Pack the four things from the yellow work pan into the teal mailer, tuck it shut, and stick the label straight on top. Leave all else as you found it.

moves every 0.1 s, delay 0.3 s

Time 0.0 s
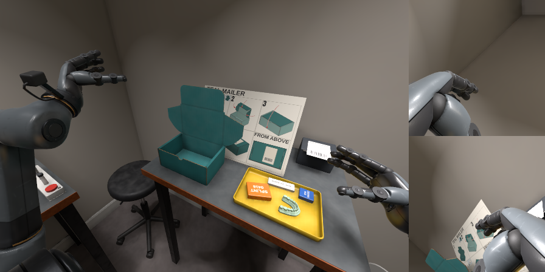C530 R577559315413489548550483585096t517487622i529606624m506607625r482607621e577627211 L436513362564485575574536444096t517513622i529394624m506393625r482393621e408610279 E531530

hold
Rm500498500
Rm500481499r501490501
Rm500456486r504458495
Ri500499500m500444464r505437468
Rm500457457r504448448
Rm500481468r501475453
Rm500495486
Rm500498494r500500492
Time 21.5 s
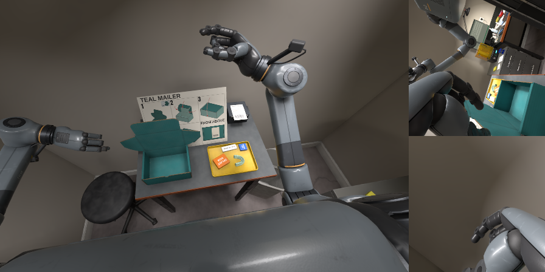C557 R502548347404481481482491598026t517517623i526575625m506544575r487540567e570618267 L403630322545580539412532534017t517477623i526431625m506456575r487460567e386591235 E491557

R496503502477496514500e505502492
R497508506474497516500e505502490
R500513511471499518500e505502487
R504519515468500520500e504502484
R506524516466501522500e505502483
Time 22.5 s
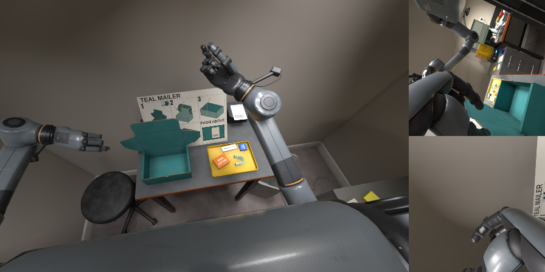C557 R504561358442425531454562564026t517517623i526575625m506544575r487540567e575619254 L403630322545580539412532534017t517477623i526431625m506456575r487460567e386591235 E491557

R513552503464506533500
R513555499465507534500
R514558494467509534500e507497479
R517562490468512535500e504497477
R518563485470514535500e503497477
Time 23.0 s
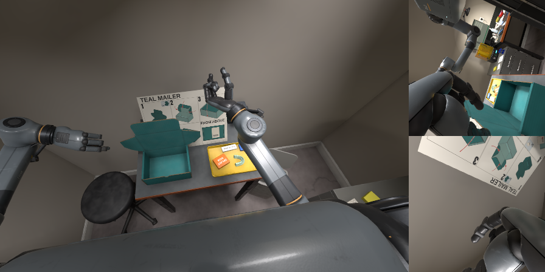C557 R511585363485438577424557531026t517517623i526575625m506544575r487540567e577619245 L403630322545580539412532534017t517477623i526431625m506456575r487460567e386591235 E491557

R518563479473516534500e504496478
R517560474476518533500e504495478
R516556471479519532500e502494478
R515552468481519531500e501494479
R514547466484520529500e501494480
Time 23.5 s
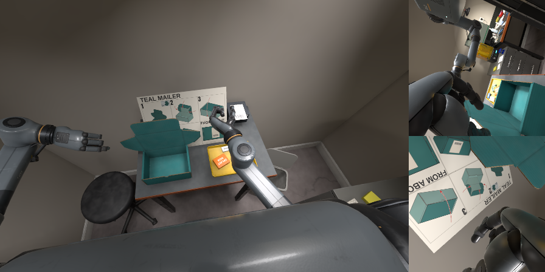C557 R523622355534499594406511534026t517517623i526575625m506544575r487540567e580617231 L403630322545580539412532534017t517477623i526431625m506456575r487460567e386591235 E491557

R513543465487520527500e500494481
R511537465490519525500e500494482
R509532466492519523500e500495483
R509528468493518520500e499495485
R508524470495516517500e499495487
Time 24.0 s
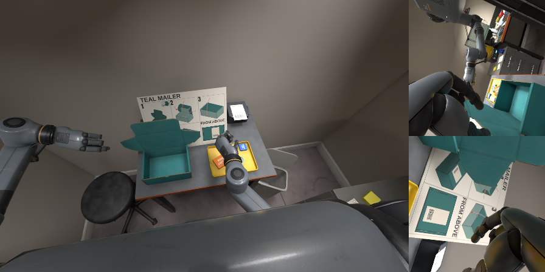C557 R530646339550543575424480562026t517517623i526575625m506544575r487540567e581614222 L403630322545580539412532534017t517477623i526431625m506456575r487460567e386591235 E491557

R506519473496515515500e499495489
R506515477497513512500e499496490
R505513480498511510500e499496492
R504510484499509508500e499497494
R502507488499506506500e499498495
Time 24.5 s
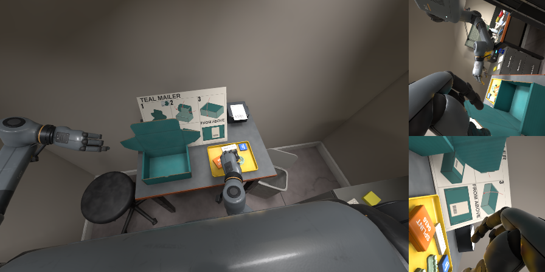C557 R534660322550567554455466583026t517517623i526575625m506544575r487540567e581611214 L403630322545580539412532534017t517477623i526431625m506456575r487460567e386591235 E491557

R501504493499504503500e499499497
R501501497500502501500
hold
hold
R500500500
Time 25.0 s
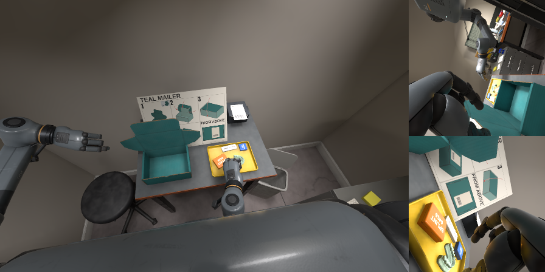C557 R536665315548574547470463588026t517517623i526575625m506544575r487540567e581609211 L403630322545580539412532534017t517477623i526431625m506456575r487460567e386591235 E491557

hold
R498501502499499500500t500494500i501506500
R494504507497499498500t499489500i501511500
R488509514494498495500t499484500i501516500
R481513521490496493500t500488500
R476516526488494492500
R474517527488494492500e477518535
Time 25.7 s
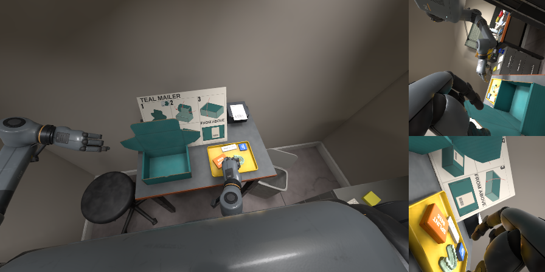C557 R534666317550574545468467589037t517510624i527583625m506544575r487540567e579610212 L403630323545580539412532534017t517477623i526431625m506456575r487460567e386591235 E491557

R478514523490495494500e489514539
R485510517493497496500e498509534
R492506509496498498500e501504522
R497502503e501501509
hold
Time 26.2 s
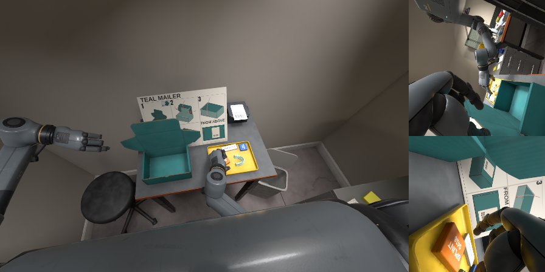C557 R523674330557574535457490590051t517501624i528592625m506544575r487540567e568620231 L403630322545580539412532534017t517477623i526431625m506456575r487460567e387591235 E491557

hold
hold
R500501500
R501504500
R501505499
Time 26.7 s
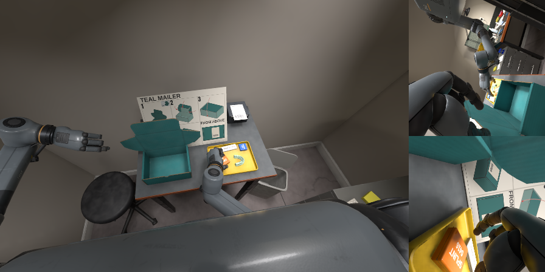C557 R522675331557575535456492590051t517501624i528592625m506544575r487540567e568620233 L403630322545580539412532534017t517477623i526431625m506456575r487460567e386591235 E491557

R501505499
R500505499
R500506499
R500506499
R500505500
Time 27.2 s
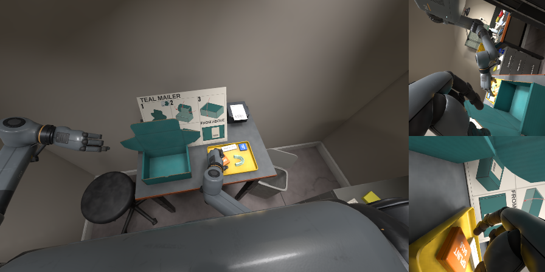C557 R522677330557575535456491590051t517501624i528592625m506544575r487540567e568620233 L403630322545580539412532534017t517477623i526431625m506456575r487460567e386591235 E491557

R500505500
R500505500
R500505500
R500505500
R500505500
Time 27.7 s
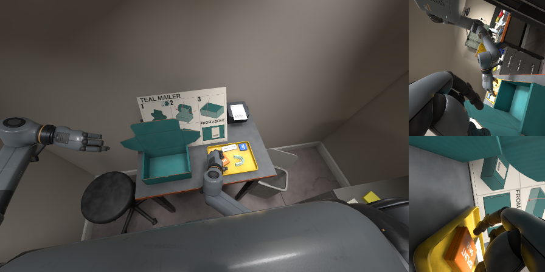C557 R522680330557575535456492590051t517501624i528592625m506544575r487540567e568620234 L403630322545580539412532534017t517477623i526431625m506456575r487460567e386591235 E491557

R500505500
R500506500
R500506500
R500505500
R501505500
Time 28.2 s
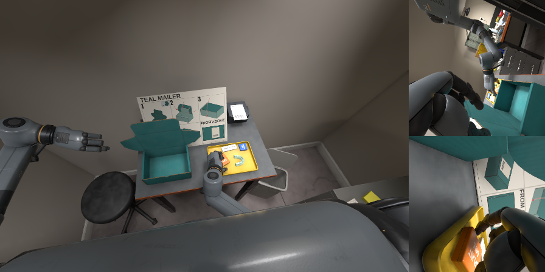C557 R522683330557575535456491590051t517501624i528592625m506544575r487540567e568620235 L403630322545580539412532534017t517477623i526431625m506456575r487460567e386591235 E491557

R500500500
hold
hold
hold
hold
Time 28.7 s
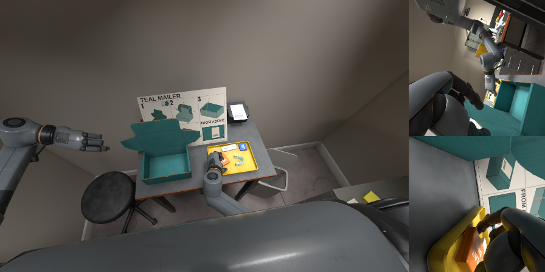C557 R521684331556575535456491589051t517501624i528592625m506544575r487540567e568621236 L403630323545580539412532534017t517477623i526431625m506456575r487460567e386591235 E491557

hold
Rt500504500i500495500
Rt500509500i499492500
R500499500t500510500i500493500
Rt500504500i500494500
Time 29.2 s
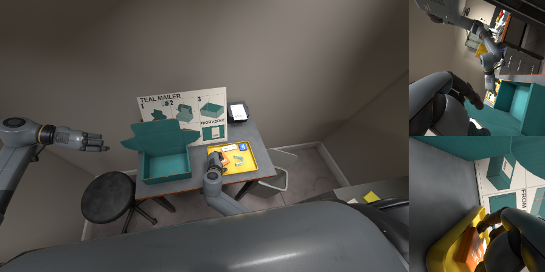C557 R521684331557575535456491590050t517501624i528592625m506544575r487540567e568621235 L403630322545580539412532534017t517477623i526431625m506456575r487460567e386591235 E491557

R501500500t500504500i500495500
Rt500502500i500495500m500500499
Rt500508500i499491500m500500497r500500498
R500500500t501514499i499486499r500500497
Rt501515499i499485499m500500497
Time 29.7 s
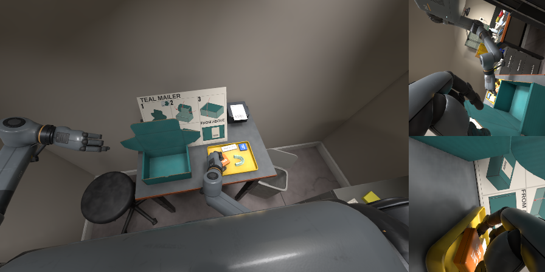C557 R521684331557575535456491590036t517511624i527582625m506544574r487540566e568621235 L403630322545580539412532534017t517477623i526431625m506456575r487460567e386591235 E491557

Rt501516498i499484498m500500497r500500497
R500499500t502516498m500500497r500500497
R500497500m500500497
R500493500m500500497r500500497
R500489500
R500487500m500500497r500500497
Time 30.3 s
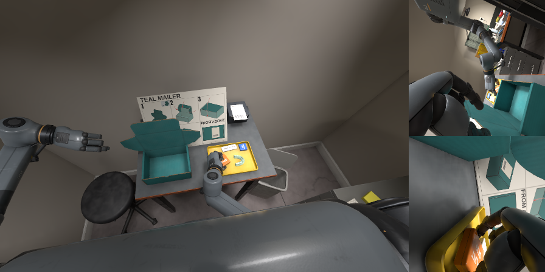C557 R521683330557575535456491590034t516512623i527580625m506544570r487540562e568621235 L403630322545580539412532534017t517477623i526431625m506456575r487460567e386591235 E491557

R500486500
R500488500m500500497r500501498
R500493500
hold
Rm500501499r500501499
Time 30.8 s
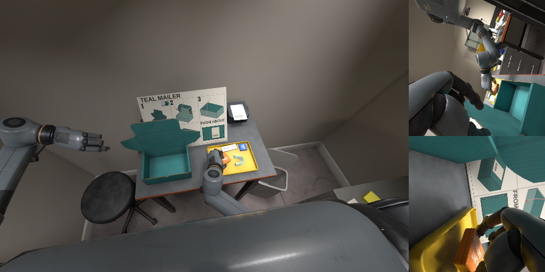C557 R521677330557575535456491590034t516512623i527580625m506544566r487540558e568620233 L403630322545580539412532534017t517477623i526431625m506456575r487460567e386591235 E491557

hold
R498498500500499500500
R491494499500495500500
R481488499499490501500
R468480498498484501500
R457474498498478501500
R451471498498475502500
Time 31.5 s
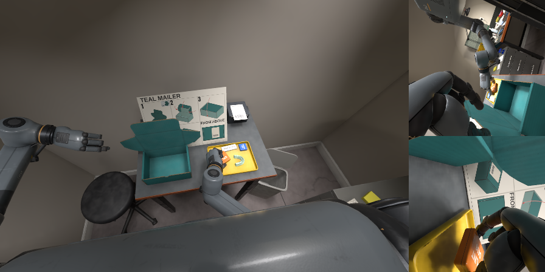C557 R520675330556575536454492588034t516512623i527580625m506545563r487542557e568620233 L403630322545580539412532534017t517477623i526431625m506456575r487460567e386591235 E491557

R449472498497474502500t504516498r500501500
R447477498497474502500e500502526
R445485498497474502500
R443493499497473502500
R442499499496473502500
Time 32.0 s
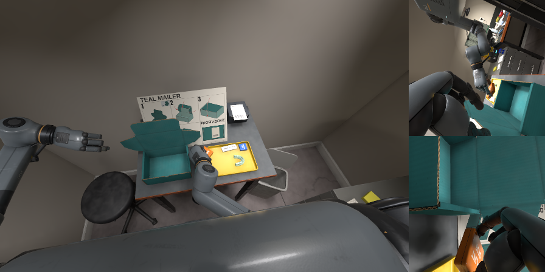C557 R497662330537577552424494564034t516512623i527580625m506545563r487542557e569621237 L403630322545580539412532534017t517477623i526431625m506456575r487460567e386591235 E491557

R441502499496474502500
R444505499496475503500
R451511499497478503500
R462518500498483502500
R478528500498490501500
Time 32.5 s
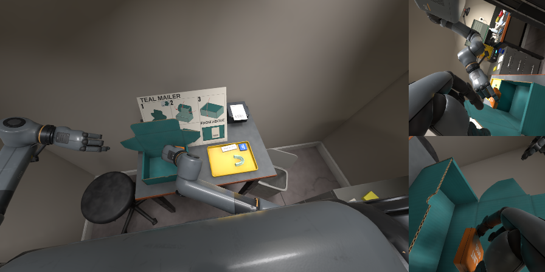C557 R465659329508581558402495521034t517512623i527581625m506545563r486543557e564621257 L403630322545580539412532534017t517477623i526431625m506456575r487460567e386591235 E491557

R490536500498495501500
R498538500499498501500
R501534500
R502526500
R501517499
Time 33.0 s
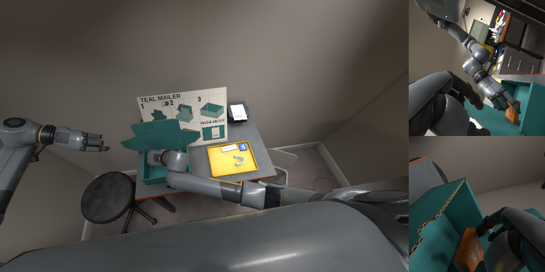C557 R447671328491583555400493495034t517512623i527581625m506545563r486543557e556618270 L403630322545580539412532534017t517477623i526431625m506456575r487460567e387591235 E491557

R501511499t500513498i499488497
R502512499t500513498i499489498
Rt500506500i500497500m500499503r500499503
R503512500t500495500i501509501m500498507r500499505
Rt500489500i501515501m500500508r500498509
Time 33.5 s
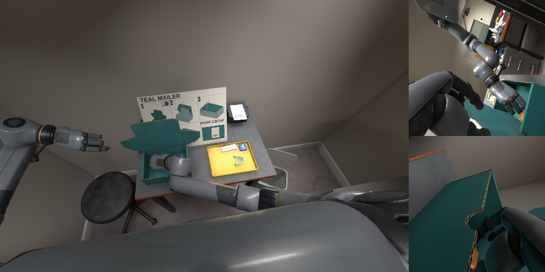C557 R446681329489582556401491494024t517518623i526571624m506545563r486543557e551619268 L403630323545580539412532534017t517477623i526431625m506456575r487460567e386591236 E491557

Rt500487500i501518501m500499508r500498507
Rt501486500i502520501m500500505r500499505
Rt504487501i500506500m500500503
Rt506493501i500499500
R502504501t507498501m500500501
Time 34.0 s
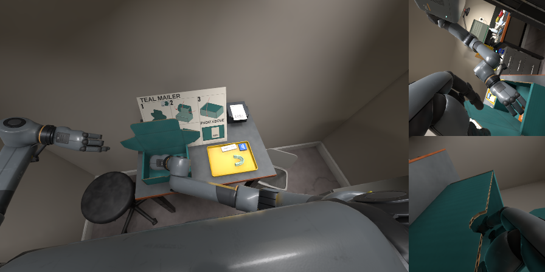C557 R446682328489582556401491494034t513513623i527583625m506544572r487541565e551619267 L403630323545580539412532534017t517477623i526431625m506456575r487460567e386591236 E491557

R500497500t503503500
R500490499t500506500
R500480499t498505500
R500471500t498503500
R501461501
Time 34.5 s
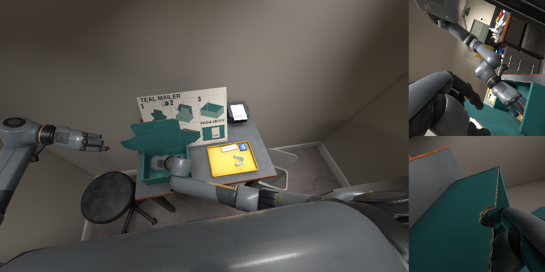C557 R447683328491583555400493494047t519502624i527587625m506544575r487540567e552619267 L403630322545580539412532534017t517477623i526431625m506456575r487460567e386591235 E491557

R505457501500502500500t500503500i500496500
R515463500500507500500t500508500i499490500
R528473499501513500500t500511500i499488500
R542485498501520499500t500510500i499488500
R553495498501526499500t500508500i500495500
